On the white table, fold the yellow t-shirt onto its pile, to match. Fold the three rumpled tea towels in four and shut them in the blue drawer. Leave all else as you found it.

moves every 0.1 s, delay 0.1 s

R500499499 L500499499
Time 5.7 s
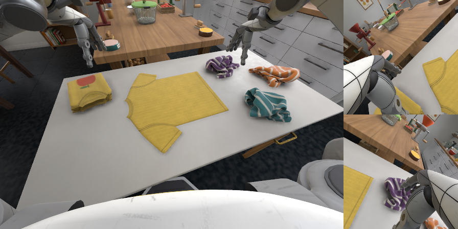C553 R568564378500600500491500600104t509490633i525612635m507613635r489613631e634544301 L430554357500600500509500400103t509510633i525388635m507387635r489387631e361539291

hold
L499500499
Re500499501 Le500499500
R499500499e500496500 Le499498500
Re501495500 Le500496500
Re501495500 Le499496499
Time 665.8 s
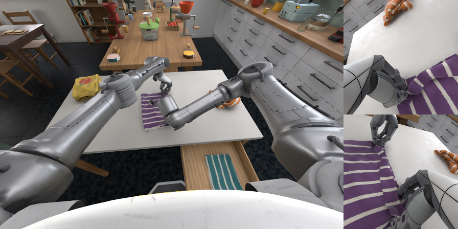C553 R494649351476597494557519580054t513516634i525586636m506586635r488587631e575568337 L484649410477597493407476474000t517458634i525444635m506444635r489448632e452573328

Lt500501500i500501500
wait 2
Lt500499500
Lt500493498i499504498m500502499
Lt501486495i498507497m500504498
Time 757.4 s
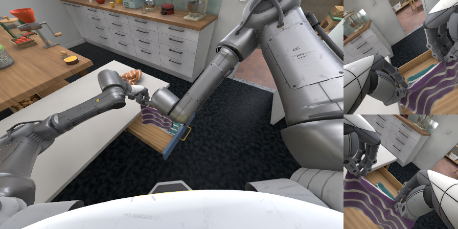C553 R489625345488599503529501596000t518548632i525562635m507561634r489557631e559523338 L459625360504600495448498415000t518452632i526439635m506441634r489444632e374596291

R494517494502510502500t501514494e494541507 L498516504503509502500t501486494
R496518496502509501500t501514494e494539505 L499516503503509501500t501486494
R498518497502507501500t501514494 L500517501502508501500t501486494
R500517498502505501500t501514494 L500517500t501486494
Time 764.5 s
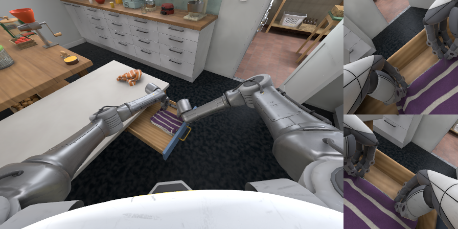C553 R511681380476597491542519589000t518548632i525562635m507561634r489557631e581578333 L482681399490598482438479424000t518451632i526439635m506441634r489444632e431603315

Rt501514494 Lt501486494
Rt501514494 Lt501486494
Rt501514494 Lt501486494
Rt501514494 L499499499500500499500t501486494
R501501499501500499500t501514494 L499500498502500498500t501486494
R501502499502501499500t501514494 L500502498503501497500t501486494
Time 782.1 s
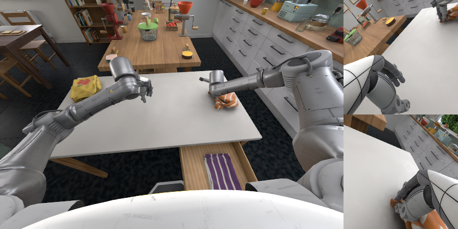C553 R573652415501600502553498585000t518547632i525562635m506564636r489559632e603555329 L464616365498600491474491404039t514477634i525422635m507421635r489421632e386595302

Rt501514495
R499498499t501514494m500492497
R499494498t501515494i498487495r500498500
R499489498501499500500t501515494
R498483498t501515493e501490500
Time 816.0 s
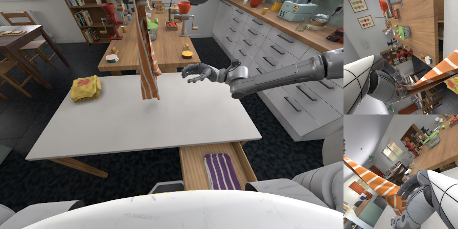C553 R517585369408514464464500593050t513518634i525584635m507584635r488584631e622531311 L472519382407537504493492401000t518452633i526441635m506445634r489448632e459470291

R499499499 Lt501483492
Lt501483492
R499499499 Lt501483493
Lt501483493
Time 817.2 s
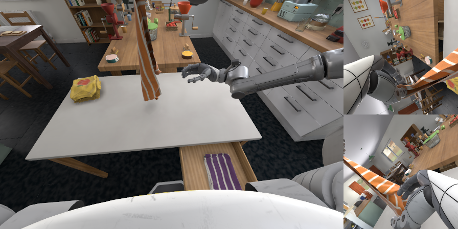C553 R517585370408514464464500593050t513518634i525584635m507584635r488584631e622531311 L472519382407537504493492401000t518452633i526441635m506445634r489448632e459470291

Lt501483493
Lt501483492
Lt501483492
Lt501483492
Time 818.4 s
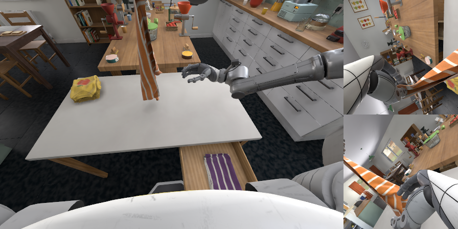C553 R517585370408514464464500593050t513518634i525584635m507584635r488584631e622531311 L472519382407537504493492401000t518452633i526441635m506445634r489448632e459470291

Lt501483493
Lt501483493
Lt501483492
Lt501483492
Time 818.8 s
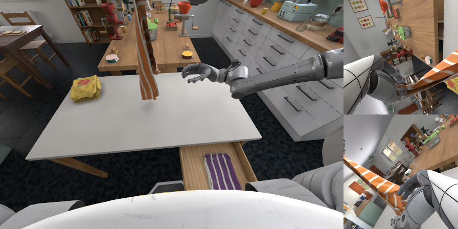C553 R517585370408514464464500593050t513518634i525584635m507584635r488584631e622531311 L472519382407537504493492401000t518452633i526441635m506445634r489448632e459470291

Lt501483492
Lt501483492
Lt501483493
Lt501483493
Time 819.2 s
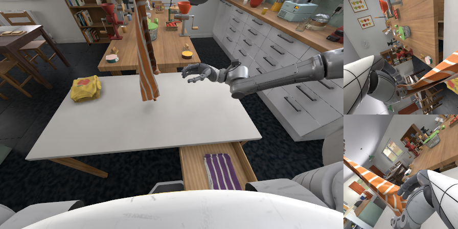C553 R517585370408514464464500593050t513518634i525584635m507584635r488584631e622531311 L472519382407537504493492401000t518452633i526441635m506445634r489448632e459470291

Lt501483492
Lt501483492
Lt501483492
Lt501483492
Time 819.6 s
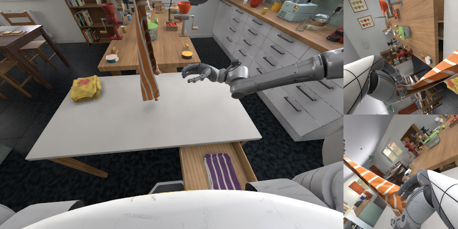C553 R517585370408514464464500593050t513518634i525584635m507584635r488584631e622531311 L472519382407537504493492401000t518452633i526441635m506445634r489448632e459470291

Lt501483493
Lt501483493
Lt501483492
Lt501483492
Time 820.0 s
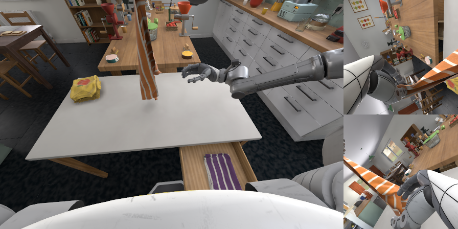C553 R517585370408514464464500593050t513518634i525584635m507584635r488584631e622531311 L472519382407537504493492401000t518452633i526441635m506445634r489448632e459470291

Lt501483492
Lt501483492
Lt501483493
Lt501483493
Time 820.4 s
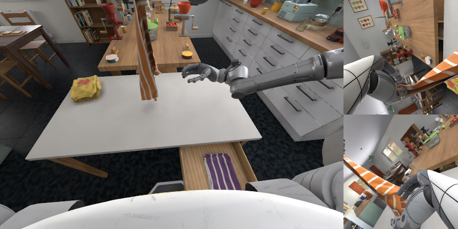C553 R517585370408514464464500593050t513518634i525584635m507584635r488584631e622531311 L472519382407537504493492401000t518452633i526441635m506445634r489448632e459470291

Lt501483492
Lt501483492
Lt501483492
Lt501483492
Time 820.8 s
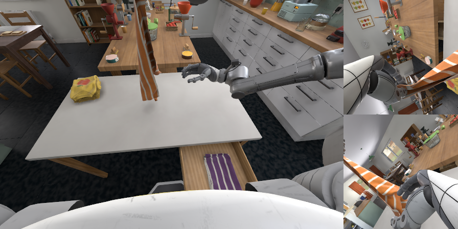C553 R517585370408514464464500593050t513518634i525584635m507584635r488584631e622531311 L472519382407537504493492401000t518452633i526441635m506445634r489448632e459470291

Lt501483493
Lt501483493
Lt501483492
Lt501483492
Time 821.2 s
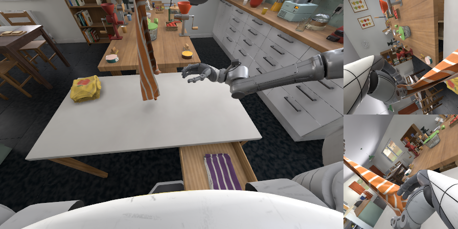C553 R517585370408514464464500593050t513518634i525584635m507584635r488584631e622531311 L472519382407537504493492401000t518452633i526441635m506445634r489448632e459470291

Lt501483492
Re503509499 Lt501483492
Re510521495 Lt501483493
Re513528492 Lt501483493
Re512530492 Lt501483492
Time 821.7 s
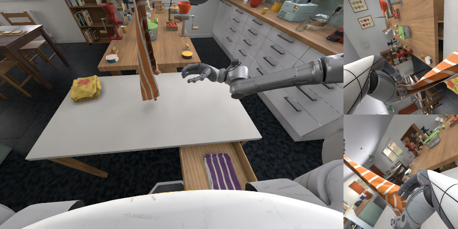C553 R517585370408515464464500593050t513518634i525584635m507584635r488584631e626538309 L472519382407537504493492401000t518452633i526441635m506445634r489448632e459470292

Re509531493 Lt501483492
Re507528494 Lt501483492
Re507527495 Lt501483492
Re505526495 Lt501483493e502501503
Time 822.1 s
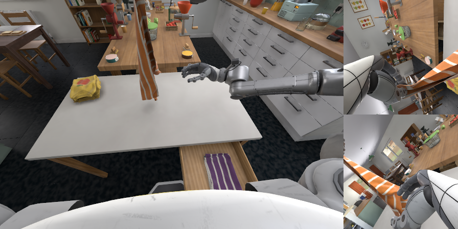C553 R517585370408515464464500593050t513518634i525584635m507584635r488584631e630549305 L472519382407537504493492401000t518452633i526441635m506445634r489448632e458470291

R499500498500501501500t500503500i500498500m500498500r500498500e504527494 Lt501483493
R497499497500504501500t501505500i500495500m500495500r500495500e504528493 Lt501483493
R496499495500507502500t500502500i500499500m499500500e506531488 Lt501483492
R493499492500510502500t500507499i499497499m500499499e507546481 Lt501483492
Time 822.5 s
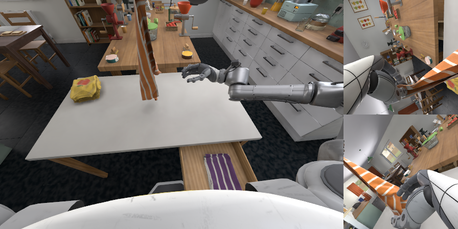C553 R516585369406514469469500595043t514521634i525581635m506581635r488580631e633561301 L472519382407537503493492401000t518452633i526441635m506445634r489448632e459470291

R492499491500513502500t500501500i500498500m500499500 Lt501483492
R492500490500514502500t500504500i500497500 Lt501483492
R492499491500514502500t500511498i500493499m500496500 Lt501483492
R492499493501515502500t500499500i500499500m500499500 Lt501483492
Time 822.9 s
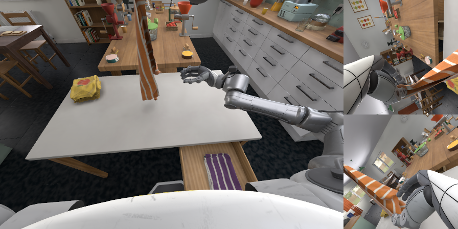C553 R513585367401512488488499599035t515527634i525577635m506579635r488580631e631591290 L472518382407537503493492401000t518452633i526441635m506445634r489448632e458470292

R491499494501515502500i500501500 Lt501483493
R489500494500515503500 Lt501483493
R488499493500515503500 Lt501483493
R488499493500515502500 Lt501483492
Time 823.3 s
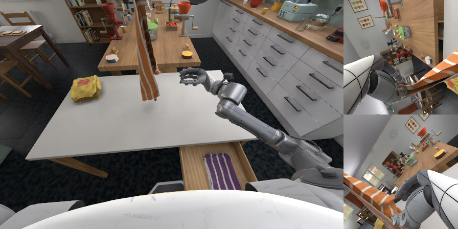C553 R510585366401509510510499599039t514523634i525578635m506579635r488580631e616618281 L472519382407537503493492401000t518452633i526441635m506445634r489448632e459470292

R487499494501514502500 Lt501483492
R486499494501514503500 Lt501483492
R485499494501514503500 Lt501483492
R485499494500514502500 Lt501483492
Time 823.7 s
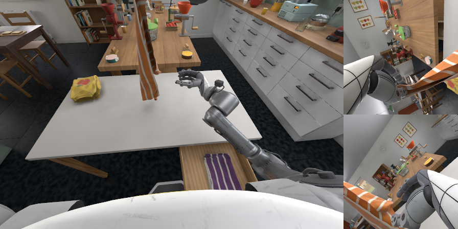C553 R507585365405506532532499595039t514523634i525578635m506579635r488580631e594636274 L472519382407537503493492401000t518452633i526441635m506445634r489448632e459470292

R484498495500514502500 Lt501483493
R484498495501514502500 Lt501483493
R484498495501514502500t500501500m500499500r500498500e451514490 Lt501483493
R483498495501514501500t500502500e462507496 Lt501483492
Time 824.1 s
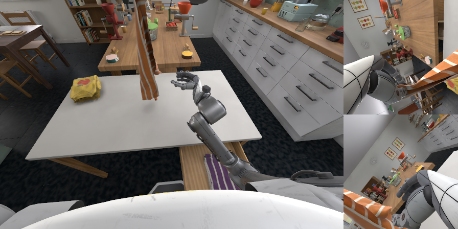C553 R503585365413504549549500587039t514523634i525578635m506579635r488580631e577643270 L472519382407537503493492401000t518452633i526441635m506445634r489448632e459470292

R482498497501514501500t501510499i500496500m500498500e467504501 Lt501483492
R481498499501514501500t500501500i500498500r500499500e469502505 Lt501483492
R481498501501514500500t500506499i500496500m500498500e472499509 Lt501483492
R481498503501513500500t499496500i500501500m500499500e475497513 Lt501483492
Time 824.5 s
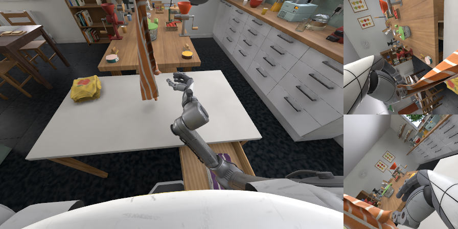C553 R497585365428503569569501572032t515528634i525575635m506577635r488577631e560645269 L472519382407537503493492401000t518452633i526441635m506445634r489448632e459470292

R481498505501513501500e477495516 Lt501483493
R482499506501514501500t499496501e478493520 Lt501483493
R483499507501514500500e478491522 Lt501483493
R484499507501513500500e475492517 Lt501483492
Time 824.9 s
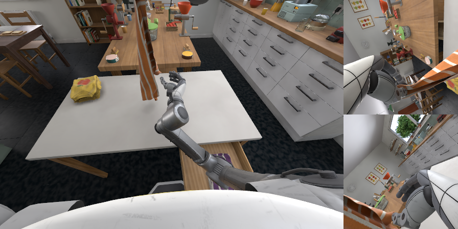C553 R492585368442502581581501558035t514525634i525576635m506576635r488577631e552644275 L472519382407537504493492401000t518452633i526441635m506445634r489448632e459470292

R485498507501511500500e474492511 Lt501483492
R488499505501509500500e480493510 L499499498t501483492
R491499503500507500500e489493512 Lt501483492
Lt501483492
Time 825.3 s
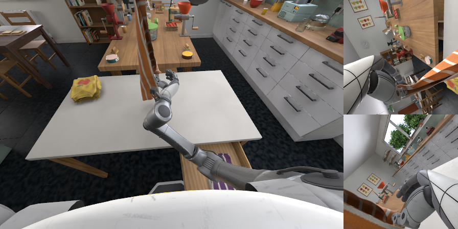C553 R487585372456500590590500544035t514525634i525577635m506576635r488577631e542640281 L472519382407537504493492401000t518452633i526441635m506445634r489448632e460470292

Lt501483492
R500499499 Lt501483493
Lt501483493
Lt501483493
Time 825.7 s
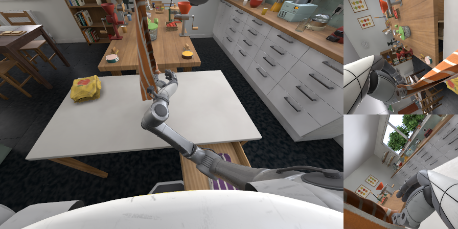C553 R486585372457501590590500543035t514525634i525577635m506576635r488577631e541639282 L472519382407537504493492401000t518452633i526441635m506445634r489448632e459470292

Lt501483492
Lt501483492
R501500498 Lt501483492
Lt501483492
Lt501483492
Lt501483492
Lt501483493
R500496499501500500500t500502500i500498500m500499500r500498500 Lt501483493
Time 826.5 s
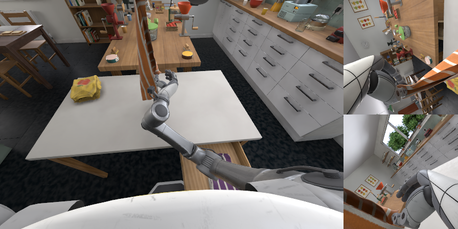C553 R486585372457501590590500543035t514525634i525577635m506576635r489577631e542640282 L472519382407537504493492401000t518452633i526441635m506445634r489448632e459470292

R500492500501499500500t501507499e504497510 Lt501483493
R500488500t500501500i500500501e507493518 Lt501483492
R499485501500498500500t500503499i500499500e506491519 Lt501483492
R499484502500497500500t500498500e502492515 Lt501483492
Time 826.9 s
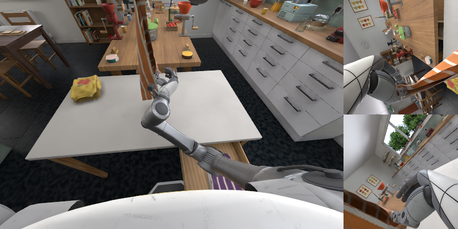C553 R486581372455500589589500545031t515528634i525576636m506575635r489575631e543637287 L472519382407537504493492401000t518452633i526441635m506445634r489448632e459470292

R498484503500497500500i500499500e499494511 Lt501483492
R498487504500497500500e499495509 Lt501483492
R497490504501497500500 Lt501483492
R497494505 Lt501483493
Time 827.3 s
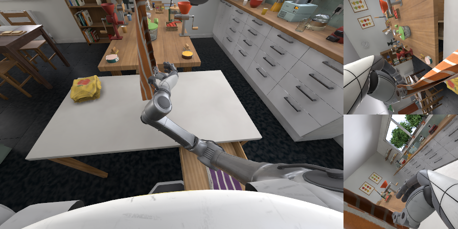C553 R486576374451500587587500549031t515527634i525575636m506575635r489575631e543635290 L472519382407537504493492401000t518452633i526441635m506445634r489448632e459470292

R497497506 Lt501483493
R496498508 Lt501483492
R495499509 Lt501483492
R495499510500499500500 Lt501483492
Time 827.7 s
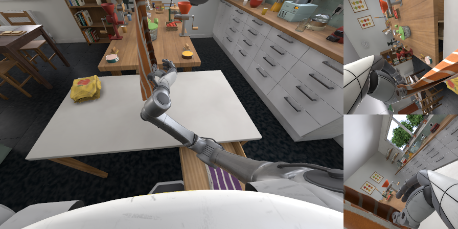C553 R484575378451499587587500549031t515527634i525575636m506575635r489575631e542634293 L472519382407537504493492401000t518452633i526441635m506445634r489448632e459470292

R494499510 Lt501483492
R495499508 Lt501483493
R496499506e499495507 Lt501483493
R498499504 Lt501483492
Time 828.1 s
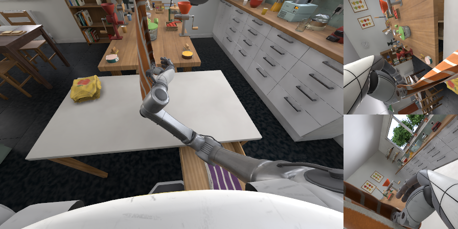C553 R482575382450500587587500550031t515527634i525575636m506575635r489575631e541632295 L472519382407537504493492401000t518452633i526441635m506445634r489448632e459470292

Lt501483492
Lt501483492
Lt501483492
Lt501483492
